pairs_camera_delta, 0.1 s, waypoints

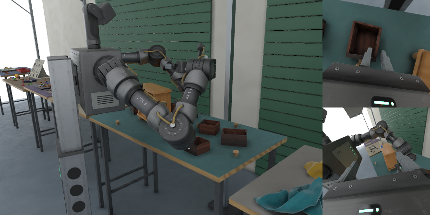R 80 -180 1176, -42 -17 89, 91 -2 42, 110. L 75 119 1492, -42 90 -6, -56 -21 80, 26. Base. Camera 574, -3 -96 -27

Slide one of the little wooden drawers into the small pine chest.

R: position x=+0 y=+0 z=+0 | L: position x=-7 y=+15 z=-1 rotation rx=-0.3 ry=-0.2 rz=-0.2 | base forward=+0 left=+0 turn_left=+0.0
